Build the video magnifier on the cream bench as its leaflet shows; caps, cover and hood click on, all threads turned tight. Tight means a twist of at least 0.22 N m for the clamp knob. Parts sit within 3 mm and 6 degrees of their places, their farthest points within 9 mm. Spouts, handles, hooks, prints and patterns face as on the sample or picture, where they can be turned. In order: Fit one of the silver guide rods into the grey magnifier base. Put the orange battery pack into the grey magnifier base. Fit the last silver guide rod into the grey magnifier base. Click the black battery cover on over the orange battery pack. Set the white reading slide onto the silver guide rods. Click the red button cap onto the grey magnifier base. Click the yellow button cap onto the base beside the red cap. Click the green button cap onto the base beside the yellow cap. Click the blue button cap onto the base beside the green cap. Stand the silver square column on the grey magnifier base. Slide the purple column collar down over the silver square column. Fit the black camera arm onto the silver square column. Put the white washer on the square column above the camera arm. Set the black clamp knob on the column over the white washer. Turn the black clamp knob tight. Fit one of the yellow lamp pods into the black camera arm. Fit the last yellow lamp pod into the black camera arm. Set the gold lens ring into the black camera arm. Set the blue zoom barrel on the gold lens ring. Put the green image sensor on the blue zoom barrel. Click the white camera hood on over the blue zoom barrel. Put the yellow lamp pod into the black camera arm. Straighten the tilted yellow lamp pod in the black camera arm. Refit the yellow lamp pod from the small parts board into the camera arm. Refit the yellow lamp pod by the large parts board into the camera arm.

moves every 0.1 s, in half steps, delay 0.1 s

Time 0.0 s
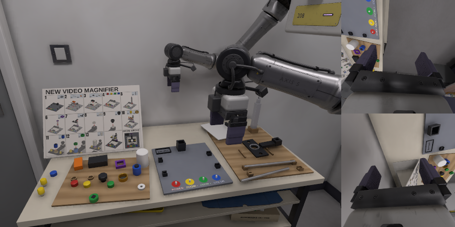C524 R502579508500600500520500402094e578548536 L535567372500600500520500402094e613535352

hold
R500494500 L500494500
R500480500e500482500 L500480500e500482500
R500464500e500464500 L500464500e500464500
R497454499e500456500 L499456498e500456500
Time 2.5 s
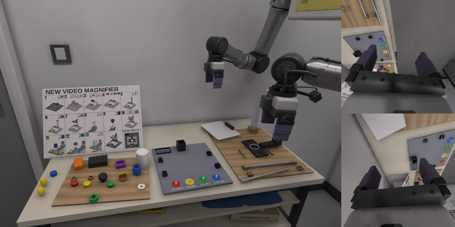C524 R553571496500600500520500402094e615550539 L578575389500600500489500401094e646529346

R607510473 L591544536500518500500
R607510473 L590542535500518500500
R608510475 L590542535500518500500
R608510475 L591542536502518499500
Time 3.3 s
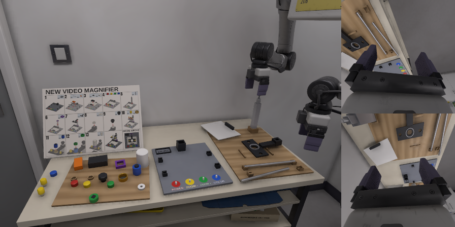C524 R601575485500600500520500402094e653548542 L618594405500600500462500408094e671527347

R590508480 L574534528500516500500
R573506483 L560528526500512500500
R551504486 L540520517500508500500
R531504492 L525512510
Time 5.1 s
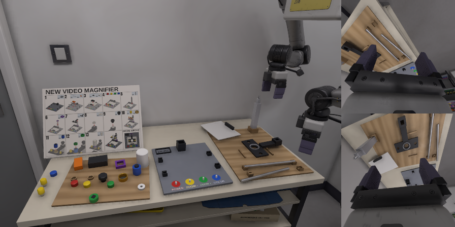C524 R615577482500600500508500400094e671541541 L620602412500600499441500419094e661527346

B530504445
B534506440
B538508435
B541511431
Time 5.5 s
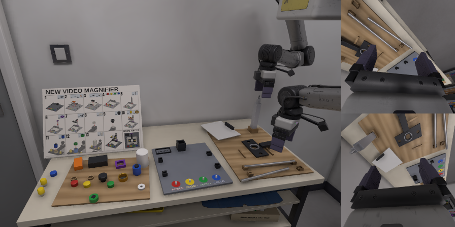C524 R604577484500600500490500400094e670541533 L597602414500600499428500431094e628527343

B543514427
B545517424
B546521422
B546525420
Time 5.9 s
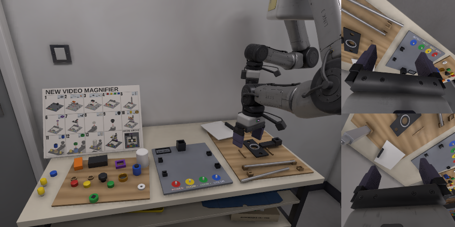C524 R589577486500600500468500405094e665541519 L567602419500600500414500449094e582527343

B546529418
B545532417
B544534417
B541537417
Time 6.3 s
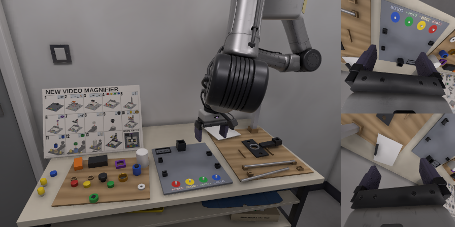C524 R572577485500600500445500416094e654541499 L534602426500600499404499472094e530527349

B537540418
B534540420
B531540422
L502500503502500499500 B526541424
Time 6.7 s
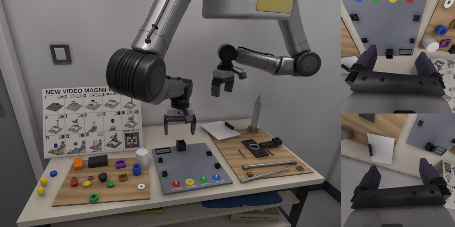C524 R557577483500600500426500432094e640541477 L505602436500600500400500497094e482527363

B522540427
B519538432
B515535436
B512532440
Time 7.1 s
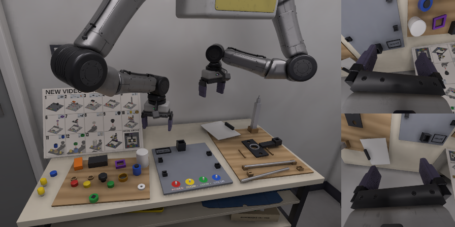C524 R545577480500600500413500450094e623541456 L484602445500600500402500519094e444527380

L502500499 B510530445
B507527451
B505523457
B504519463
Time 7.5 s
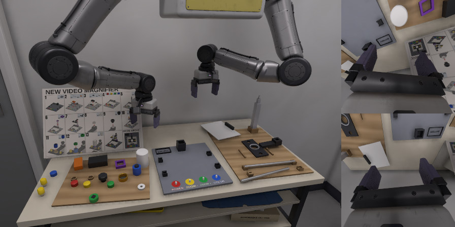C524 R537577476500600500406500465094e610541440 L471602452500600500406500535094e420527395

B502515470
B501512477
B501508483
B501505490
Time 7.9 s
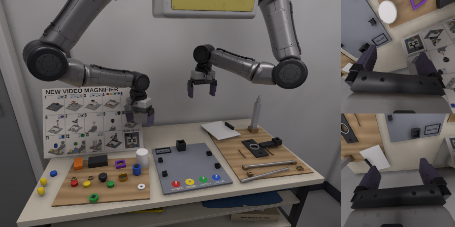C524 R533577474500600500404500473094e602541431 L466602455500600500410500543094e409527405

hold
hold
hold
hold
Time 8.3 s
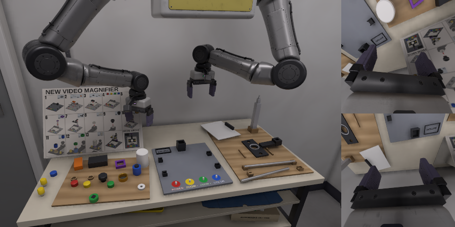C524 R533577474500600500403500474094e601541429 L465602456500600500410500544094e407527407

hold
R509498496500496500500 L490498495500504500500
R521500491500490500500 L476498492500508500500
R537512483500480500500 L451508484500516500500
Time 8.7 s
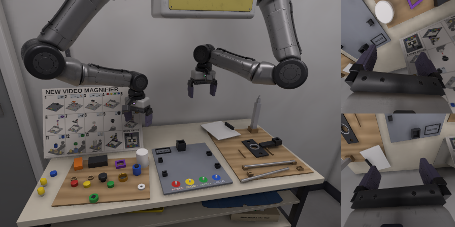C524 R535577474500600500404500472094e602541429 L464602456500600500411500545094e406526407

R554526477500472500460 L431524478500522500486
R565536472500468500460 L418534473500526500500
R572542472500466500460 L415540472500528500500
R571546470500464500500 L412542471500528500500
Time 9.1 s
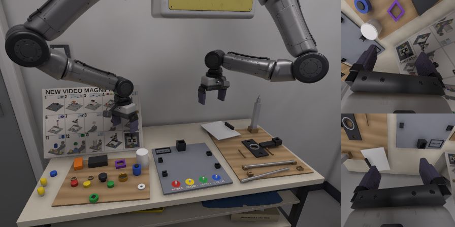C524 R547583468500600500412500452092e617536431 L448607450500600500420500560094e397517407

R571548470500464500460 L414544470500528500500
R571550470500466500460 L414544470500528500500
R572550472500466500460 L415544472500528500500
R571548470500464500461 L413544473500528500500
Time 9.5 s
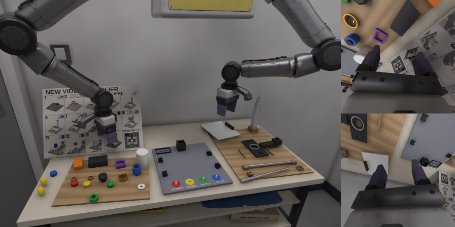C524 R562594462500600500428500430056e635526437 L429617444500600500435500576080e390509409

R571548470500464500500 L413546473500526500500
R571548470500464500500 L418546473500526500500
R571548470499464498500 L423546474500526500500
R571548470499466498500 L435544478500522500500
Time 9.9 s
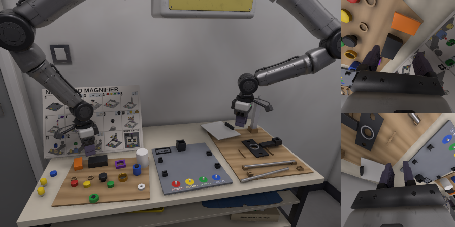C524 R578604455500600500450500413022e647517444 L411628438501600500452500588080e387507412

R570548471500466500500 L449538483501516502500
R571548470500464500500 L469528489501510502500
R571548470500464500500 L484518494
R571550470500464500500 L494510499498502501500
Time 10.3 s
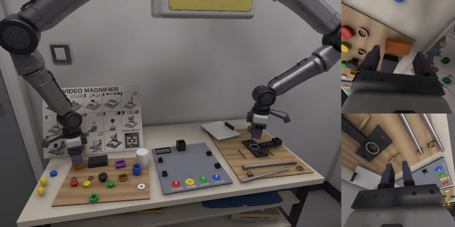C524 R594615449500600500475500403022e652512449 L401635435500600501462500592080e388510415

R571552470500466500500
R571552470500466500500
R566550473500466500500
R557548477499470498500
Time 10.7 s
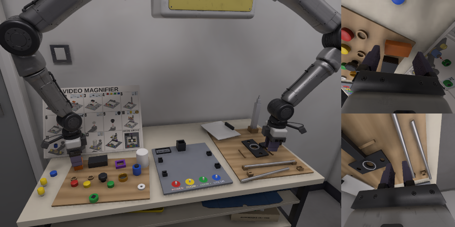C524 R610627442500600501502501400022e653511451 L401636434500600500462500593080e389511416

R546542482499478498500
R527532487498486501500
R514522493
R506510498500498500500
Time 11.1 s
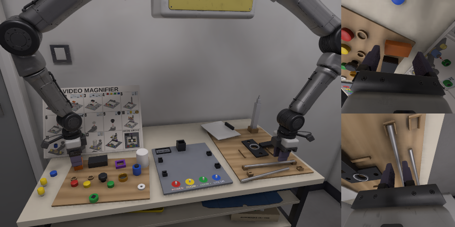C524 R618635439500600500517500401022e651514450 L401636434500600500462500593080e389511416

R500502500
hold
hold
hold
R500508500
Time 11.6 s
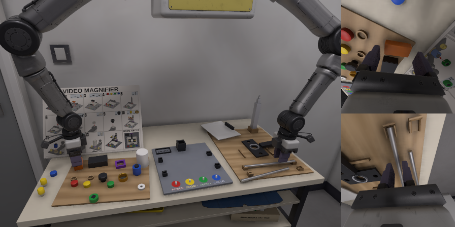C524 R619636439500600500517500402022e650515450 L401636434500600500462500593080e389511416

R501516502
R500526500501500497500
R500530500
R500524500
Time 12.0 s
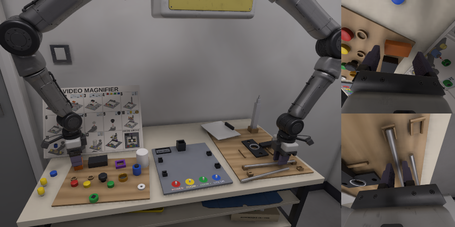C524 R619640439501600500517500401022e648518449 L401636435500600500462500593080e389511416

R501516502
hold
hold
R500500500500500500486
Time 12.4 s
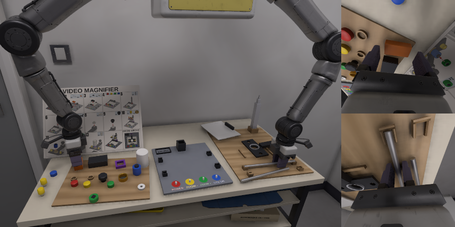C524 R619643439501600500517500402022e645521449 L401636434500600500462500593080e389511416

hold
hold
hold
hold
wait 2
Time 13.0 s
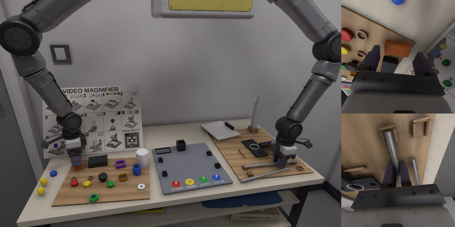C524 R619643439501600500517500402011e645521449 L401636434500600500462500593080e389511416

hold
R500498500
R500486500500500500496
R498474501
R485470503
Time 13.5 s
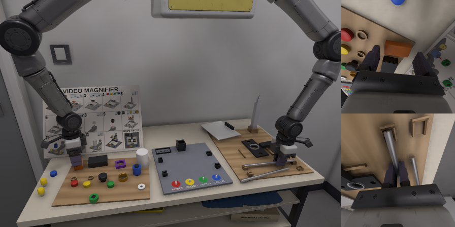C524 R619641439501600500517500402010e646520449 L400636434500600500462500593080e389511416

R464472504500498500500
R435478507e496508512
R412486512501498502500
R399490513
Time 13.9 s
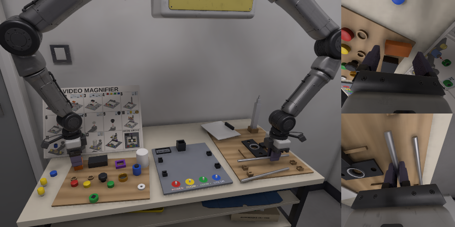C524 R609636440501600500518500402010e648518451 L401636434500600500462500593080e389511416

R396494513498498501500
R399496513498498501500
R399496513
R396496513501498502500
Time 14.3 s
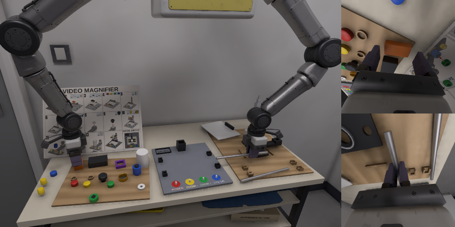C524 R586635443501600500520500402010e640526451 L401636435500600500462500593080e389511416

R396498513
R397498515499498503500
R397498515
R399498513500498500500
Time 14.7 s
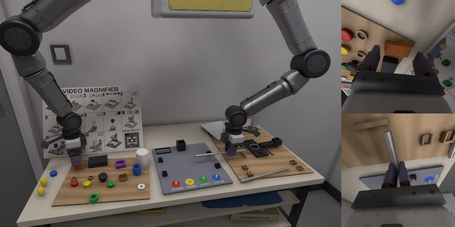C524 R563634446500600500521500402010e628535449 L401636434500600500462500593080e389511416

R399498513500498500500
R399498513e426538508
R403502513500498500500
R417506511
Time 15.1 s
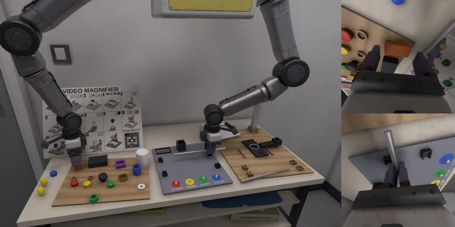C524 R541635449501600500522500403010e612544449 L401636434500600500462500593080e389511416

R433508508
R460510505499498503500
R479512504
hold
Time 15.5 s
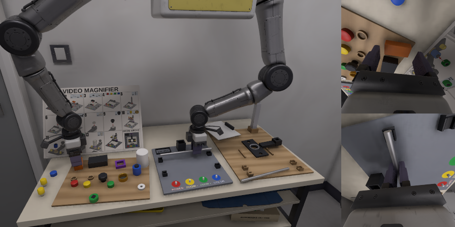C524 R529637451500600500524500403010e599549450 L400636434500600500462500593080e389511416

R497500499
hold
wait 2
R500510500
R499520498500502500500
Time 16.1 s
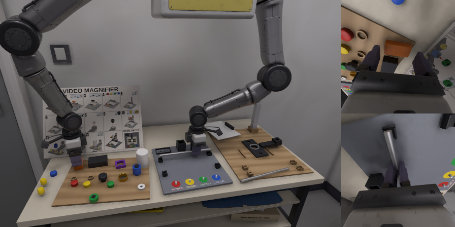C524 R528637451500600500524500403010e598549450 L401636434500600500462500593080e389511416

R497520499
R498516501
hold
R500502500 L500500500
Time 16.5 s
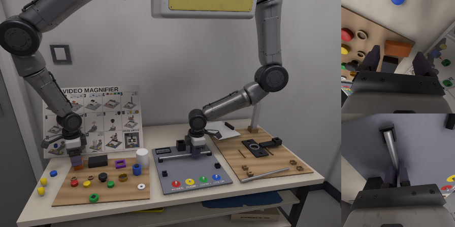C524 R528642451500600500523500403010e595549451 L401636435500600500462500593080e389511416

hold
R500500500
R500500500500500500511 L500502500
L502514499
L502528496502500499500
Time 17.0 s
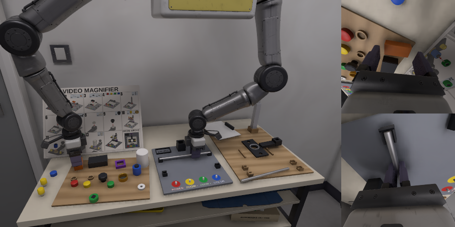C524 R528642451501600500523500403010e595550451 L400636435500600500462500593080e389511416

L502530499
L500524500
L500514500
hold
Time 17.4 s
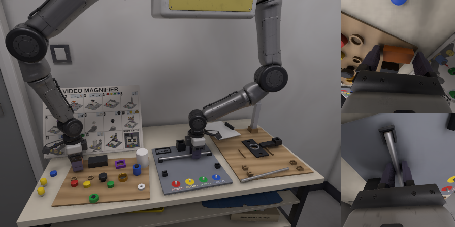C524 R528642451500600500523500403021e595550451 L401642434500600501462500593080e392516417

hold
L498498501500500500479
hold
L500500500
hold
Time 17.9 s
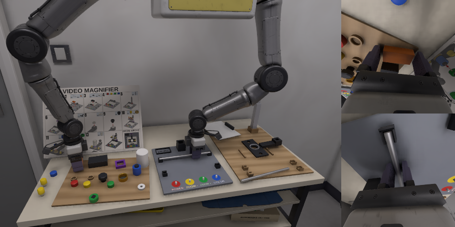C524 R528642451500600500523500403021e595550451 L401642434500600501462500593075e392516417

hold
hold
R500498500
R500486500 L500500500500500500492
R503472498
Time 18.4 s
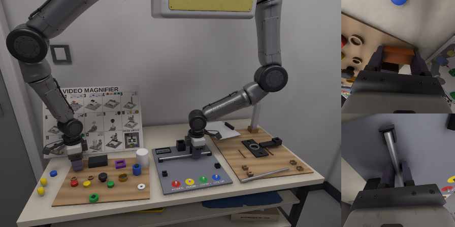C524 R528642451500600500523500403021e595550451 L401642434500600501462500593064e392516417

R517466494
R537466488500498500505 L500498500
R568478480 L502486499
R591492471500496500500 L504470499
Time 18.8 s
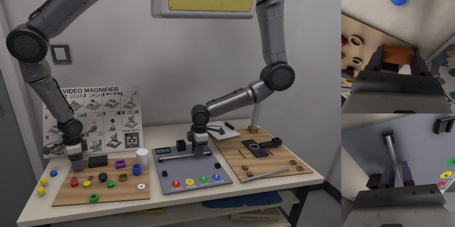C524 R532635449500600500524500403021e602548449 L401642434500600501462500593064e392516417

R602500467 L521452503500492500500
R603500468500496500500 L541444511500480500500
R603500468500496500500 L563458519499472498500
R605500467500496500500 L579476525499466498500
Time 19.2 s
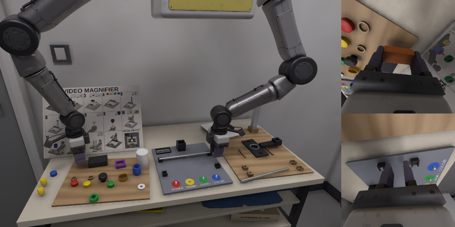C524 R553634443500600500526500403026e619540447 L405633435500600500456500590064e389510413

R606500469500496500500 L586484525500462500500
R603500468500496500500 L585486524500462500500
R603500468500496500500 L583486525500462500500
R603500468499496498500 L583486525500462500500
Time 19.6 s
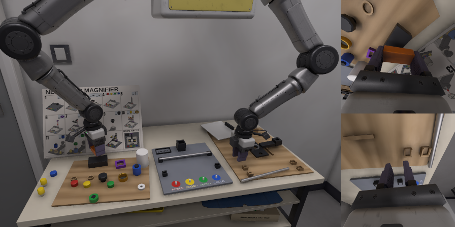C524 R576634436500600500529500404026e634531447 L423628441500600500433500574064e393513408

R603500468499496498500 L583486525500462500500e536534489
R597502470500496500500 L583486525500462500500
R585506473e527472501 L581486526500462500500
R570512478500498500500 L585486524499462498500
